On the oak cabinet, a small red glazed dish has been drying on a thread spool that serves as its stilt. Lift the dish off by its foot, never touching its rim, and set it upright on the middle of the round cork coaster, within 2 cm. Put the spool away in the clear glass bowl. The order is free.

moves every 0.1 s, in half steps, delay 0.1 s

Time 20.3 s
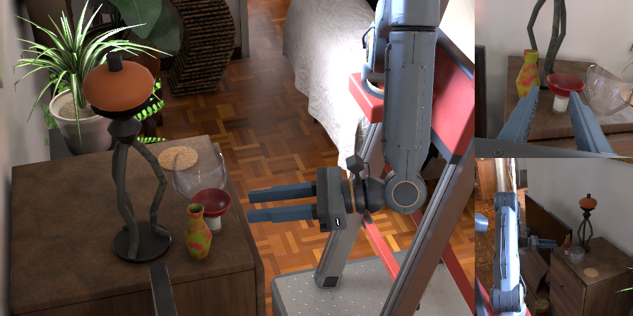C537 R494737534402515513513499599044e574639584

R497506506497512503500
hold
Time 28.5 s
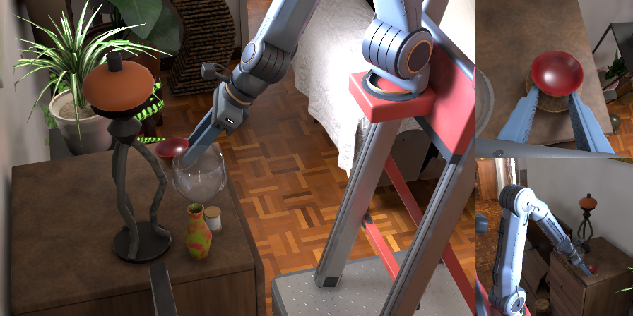C537 R465750597440580503504499600044e566617638

R534496500
R528492500
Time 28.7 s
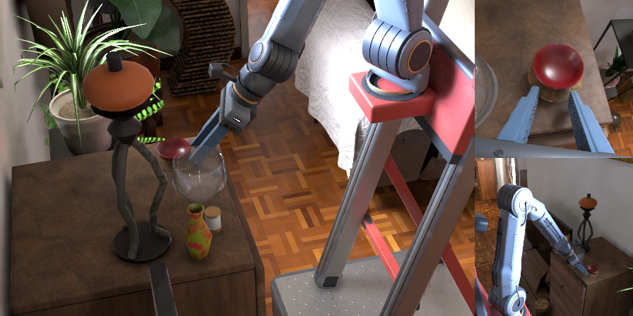C537 R469750597440580502504500600044e569616640

R516494499
hold
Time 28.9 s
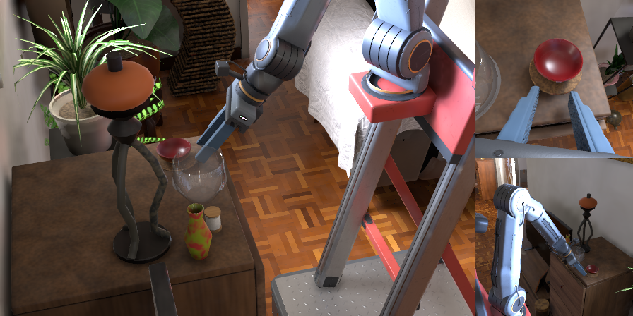C537 R471749597440580502504500600044e570616641

hold
hold
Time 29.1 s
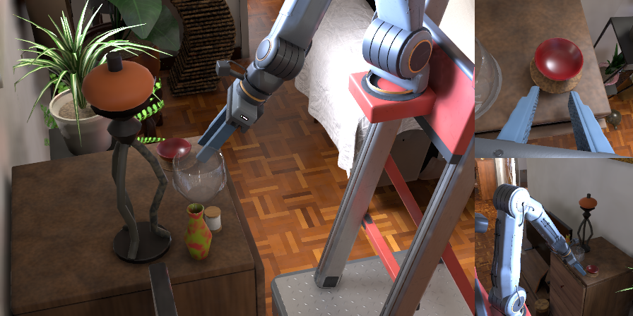C537 R471749597440580503504500600044e570616641

R500482500497498503508
R499460499494498506500
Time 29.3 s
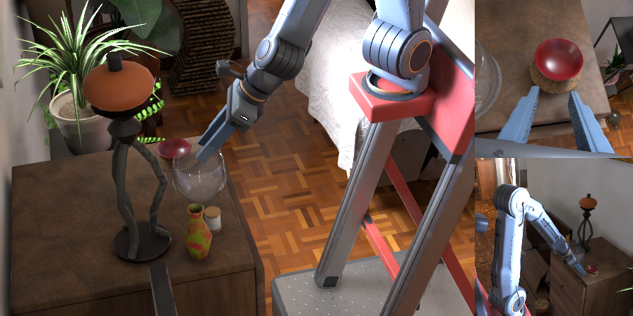C537 R471748596440580502504501600044e572615642

R499436493489494511500
R497424483484486516500
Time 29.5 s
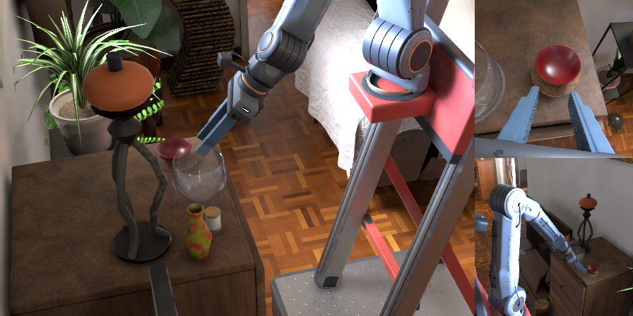C537 R471741596437577498502505600044e577615646

R499414473480476520500
R497416460480466520500
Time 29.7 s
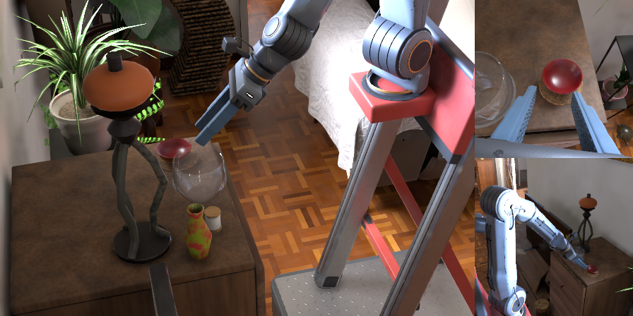C537 R470732593432572487493511599052e584614652

R504424450483460517500
R507434442487458513500
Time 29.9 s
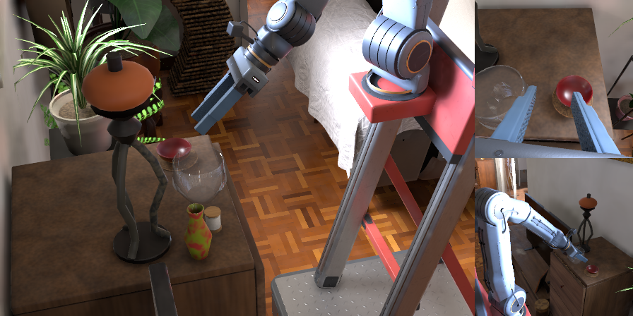C537 R471724588430566472477517596052e590615656

R508456446493464507500
R507476459499474501500
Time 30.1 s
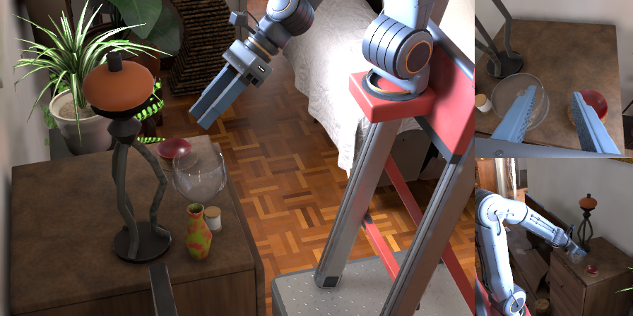C537 R472719582433563461464518591052e592615658

R507486465500478497500
R507486465500480497500
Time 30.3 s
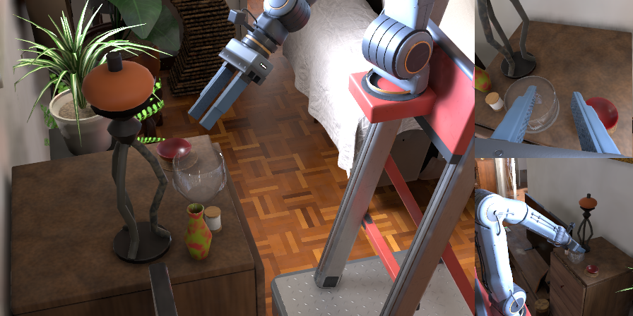C537 R472718578437563455456519588052e592615657

R508488455504476496500
R513492436508464494500
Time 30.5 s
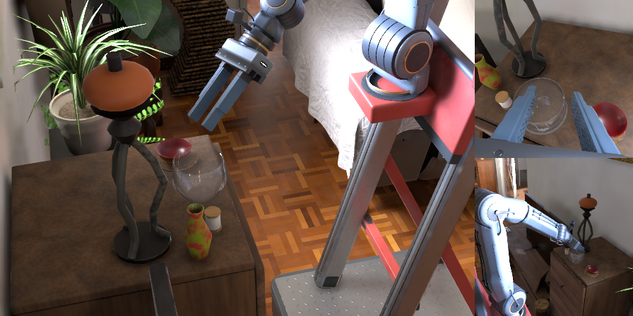C537 R473716573442565451449518584052e591615656

R514500426514456491500
R515506425518456487500
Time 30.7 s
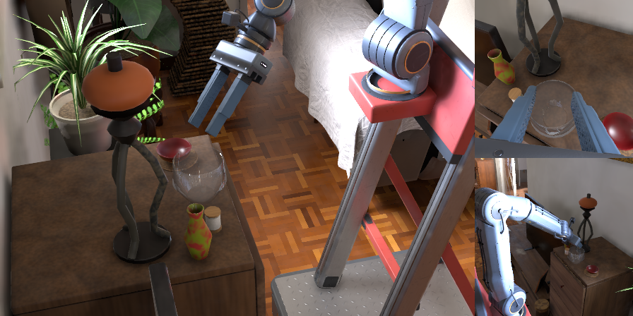C537 R475716565452569446437516576052e586614653

R517512429523458489500
R514518435525460489500
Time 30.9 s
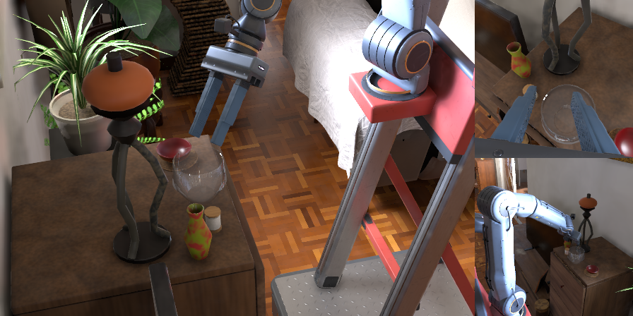C537 R476718558464576445426513566052e580614649

R511522441530462490500
R508530446532464490500
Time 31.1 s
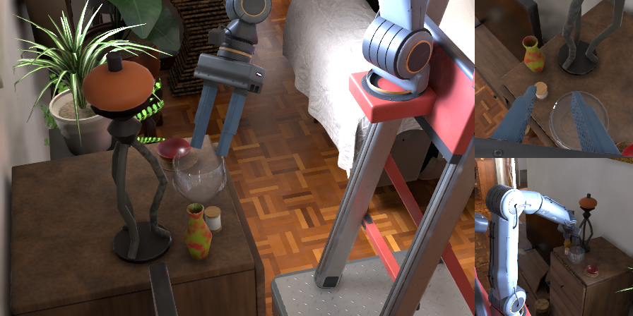C537 R478720551475583450418509556052e572615643

R508532458533470493500
R503536469531476494500
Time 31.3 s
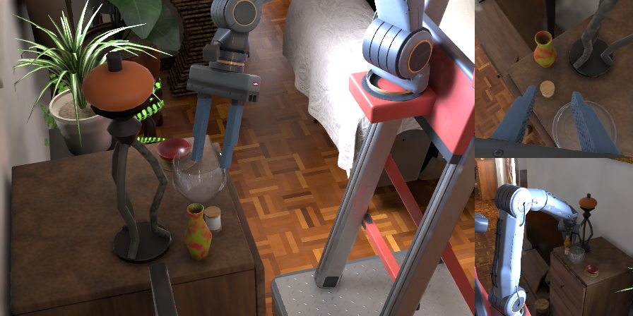C537 R479724546483589458412505547052e566617637

R501532479527482496500
R499526490520488497500
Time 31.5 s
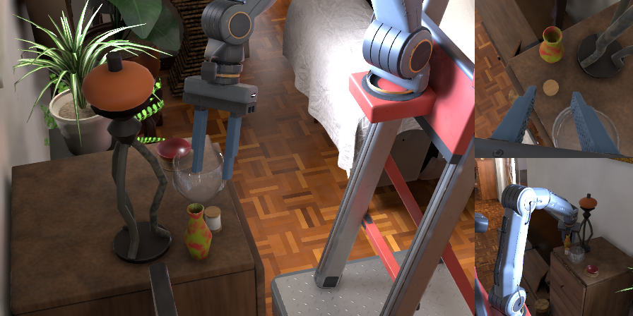C537 R479727544487593467409502541052e561619632

R500514497511494500500
hold
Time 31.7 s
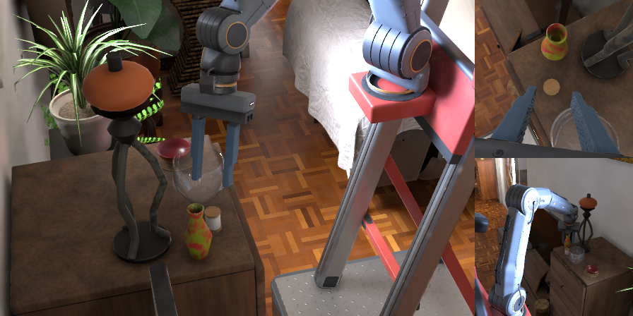C537 R479729544488595471408500539052e559620629

hold
R500500500500500500500
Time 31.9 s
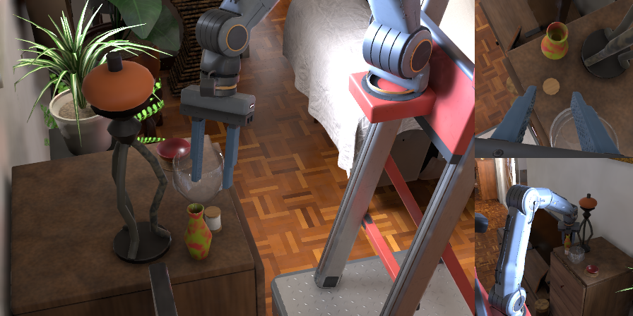C537 R479729544488595471408500539052e559620629

hold
R500508497
R500522492
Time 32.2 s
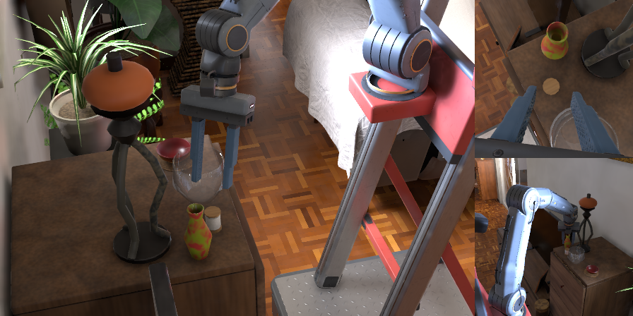C537 R479729544488595472408500539052e559620629

R499538487
R497550483
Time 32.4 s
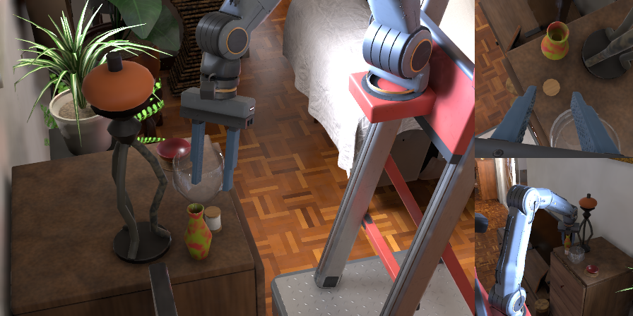C537 R479732542488595472408500539052e557621627

R496552482
R496550484
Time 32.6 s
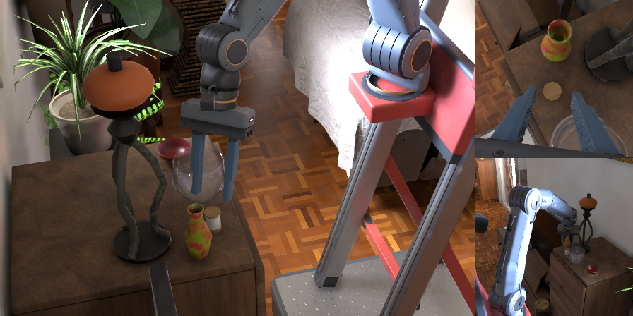C537 R478738540488595472408500539052e554622624

R496542487
R496534490
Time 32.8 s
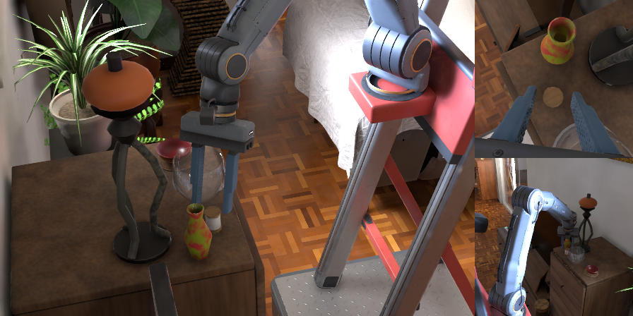C537 R478743539488595472408500539052e552624622

R499522493
R500510497
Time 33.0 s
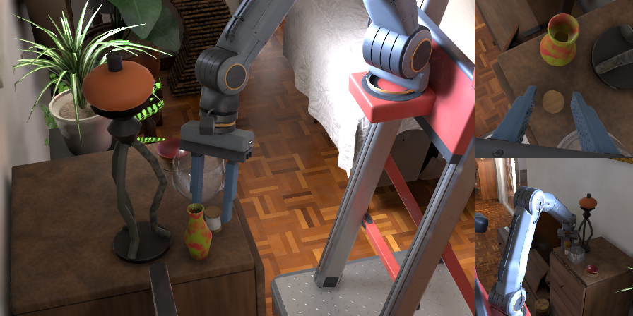C537 R477747538488595472408500539052e551624620

hold
hold
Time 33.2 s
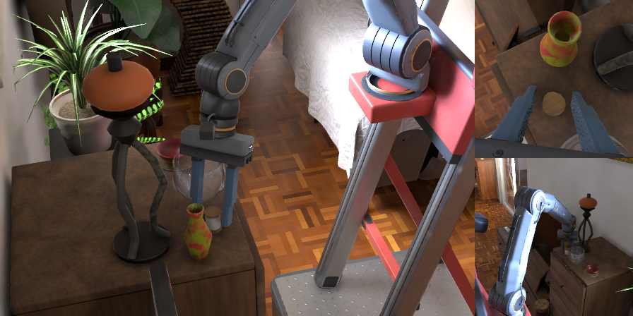C537 R477747538488595472408500539052e551624620

R500498500500500500475
hold
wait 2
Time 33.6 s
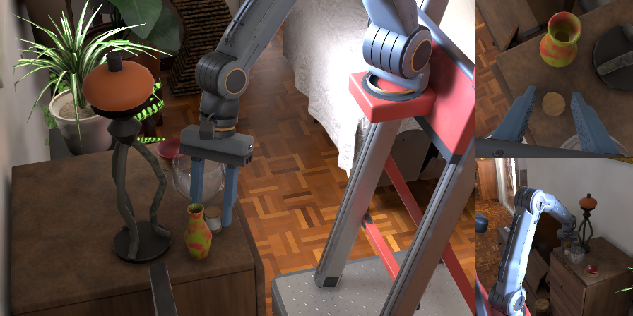C537 R477747538488595472408500539052e551624620

hold
hold
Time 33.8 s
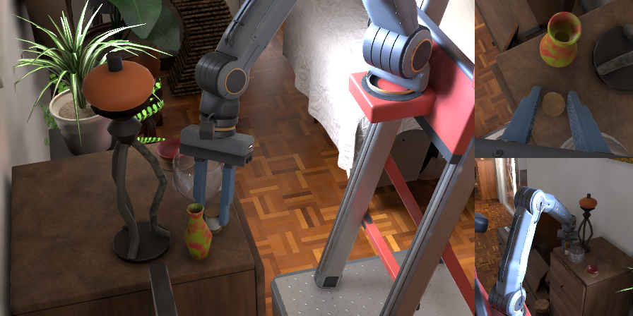C537 R477747538488595472408500539031e551624620

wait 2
R500492503
R503476506
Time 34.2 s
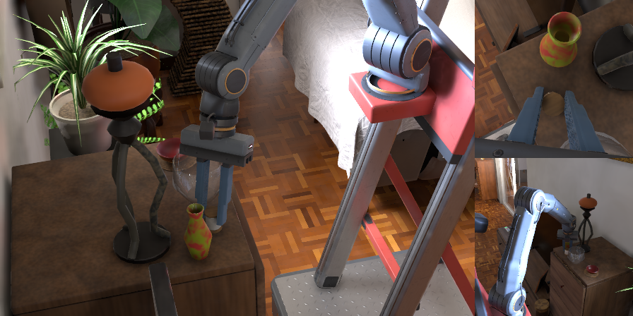C537 R477747538488595472408500539031e551624620

R503456508
R503438508
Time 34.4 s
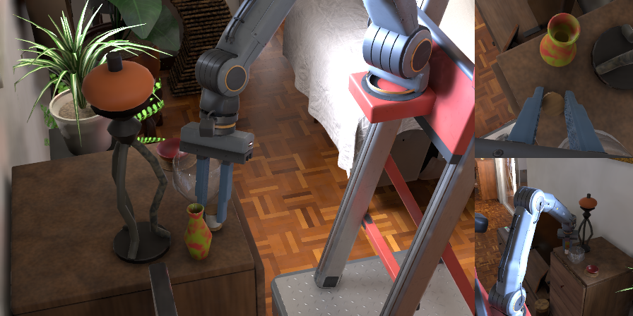C537 R478744538488595472408500539031e553623622

R503426508
R503420506
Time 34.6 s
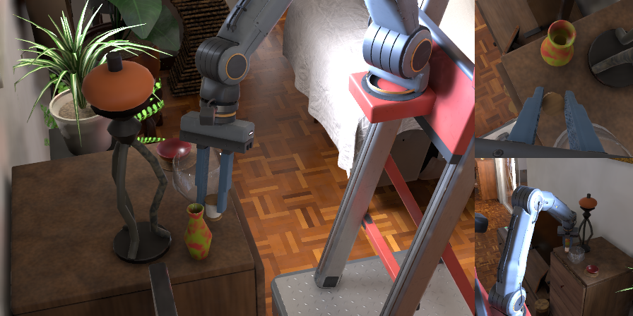C537 R478736539488595471408500539031e556621625

R500424503
R500440503
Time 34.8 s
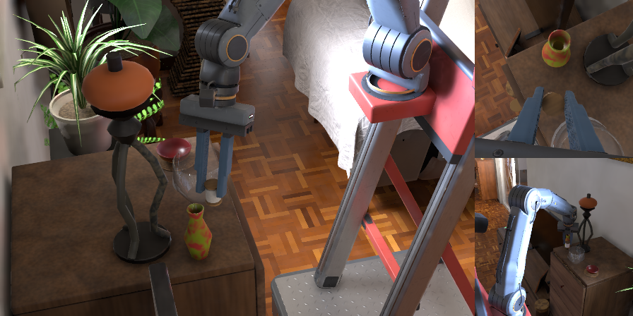C537 R478728540488595471408500539031e559620628

R500460503
hold
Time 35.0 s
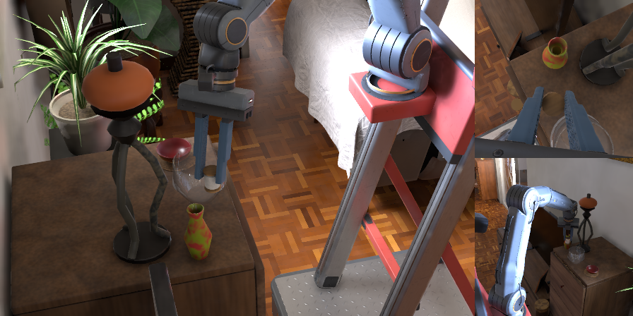C537 R478722540488595472408500539031e560620629

R500496500
hold
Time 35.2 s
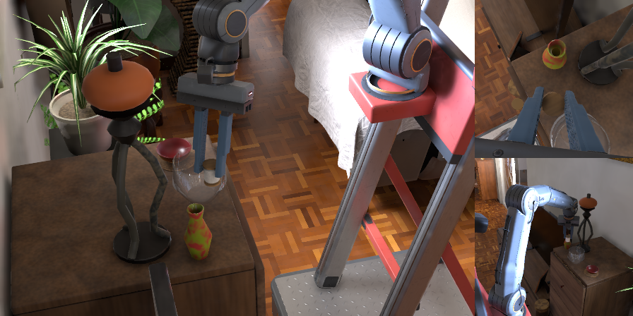C537 R478721540488595472408500539031e560620629

hold
R496500518500504500500
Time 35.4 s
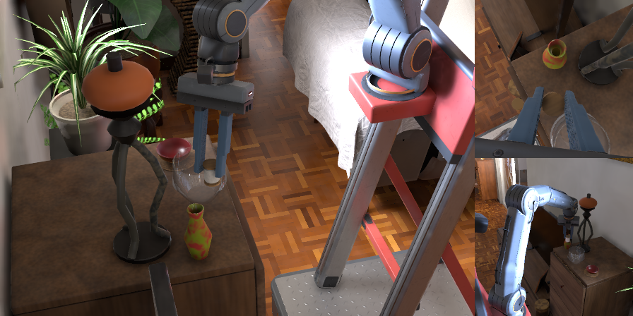C537 R478721540488595472408500539031e560619629

R489498540500508500500
R480498562500512500500
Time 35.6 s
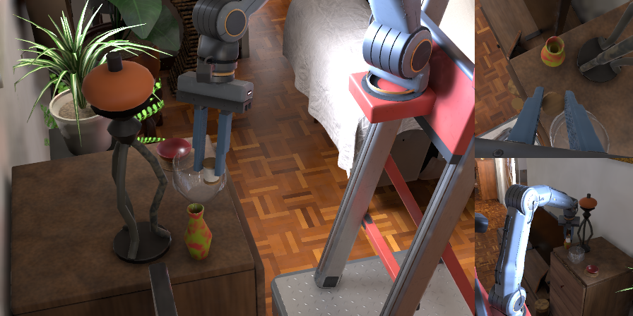C537 R477721544487595472409500541031e561619631

R476504575500516500500
R475512582500516500500
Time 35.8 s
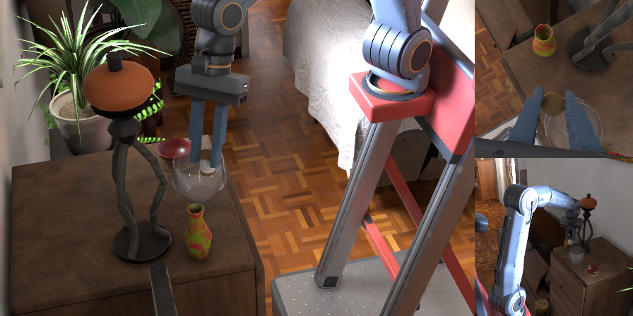C537 R474721552486595472411500547031e562618634

R478524574501514501500
R482536550503512500500
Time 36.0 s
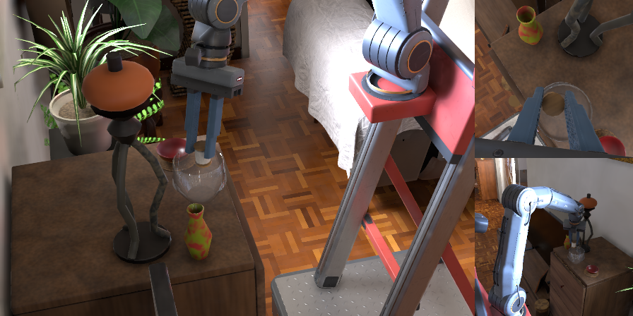C537 R472723560484595473414500551031e563617637

R489546525
R492560506
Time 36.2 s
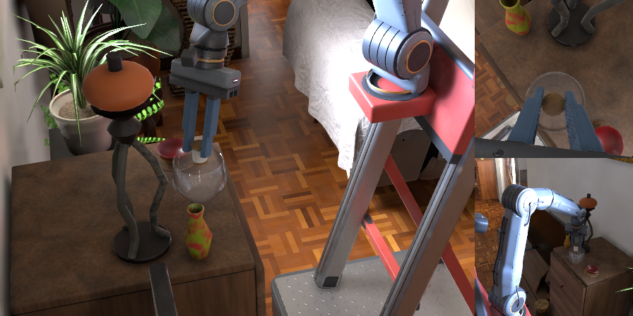C537 R471728563484595474415500553031e562618637

R494568497
R496566493
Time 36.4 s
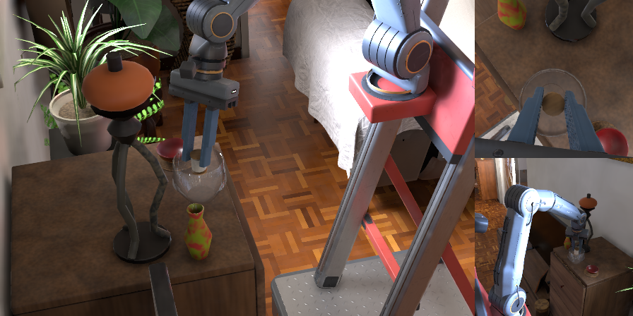C537 R470736563484595474416500553031e559619634

R497556494
R499542496
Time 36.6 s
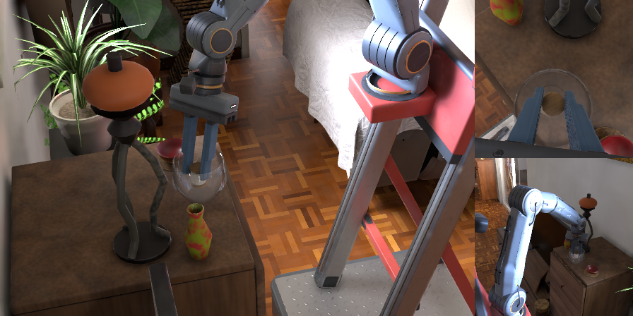C537 R470742562484595474415500553031e556620632

R499530499
R500516500
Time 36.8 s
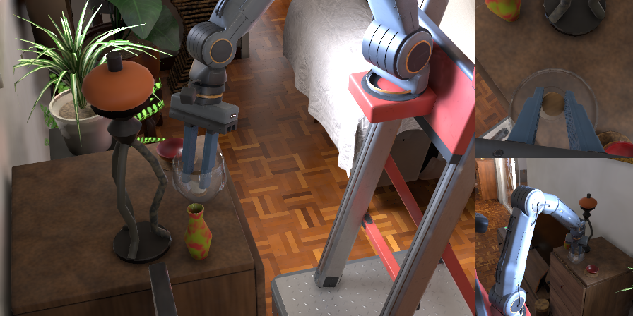C537 R470745562484595474415500553031e554620631

hold
hold
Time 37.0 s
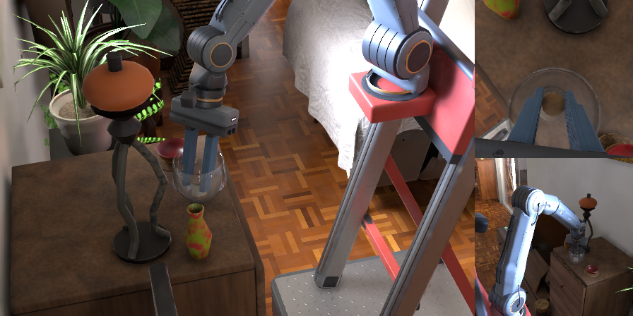C537 R469746562484595474416500554030e554621631

R500500500500500500510
R500500500500500500507
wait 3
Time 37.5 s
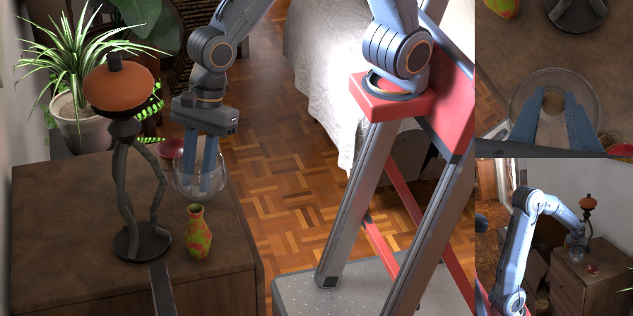C537 R469746562484595474416500554034e554621631

hold
R501490501
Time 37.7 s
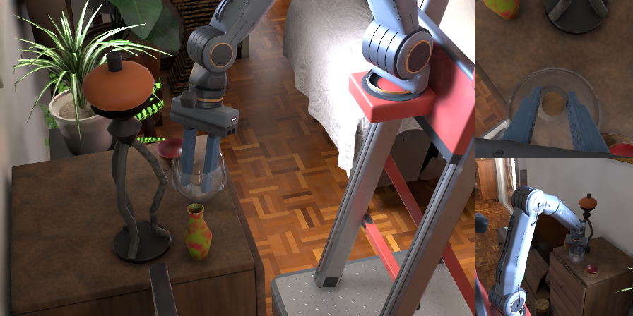C537 R469746562484595474416500554037e554621631

R503472503499502501500
R504454507
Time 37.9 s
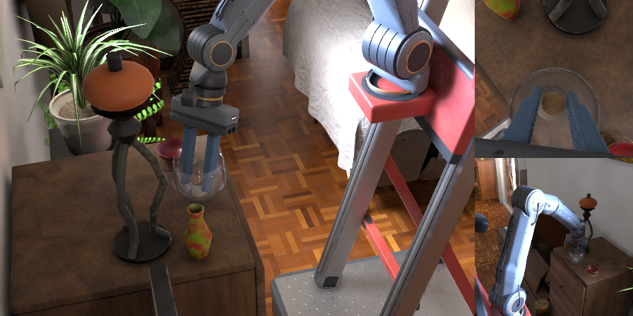C537 R470743562483595474416500554037e556620632

R506440508
R507426513
